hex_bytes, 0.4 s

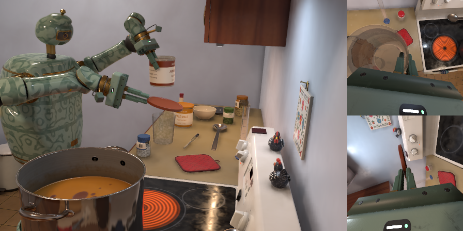R -87 274 1182, 96 26 -5, -26 97 2, 9. L -63 217 1564, 50 83 -24, -49 4 -87, 8. Base. Camera 635, 1 27 96, 100 -4 0

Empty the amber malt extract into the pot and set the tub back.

8068017FE800800800FFF8008047FF800800800FFF80D8B27FB
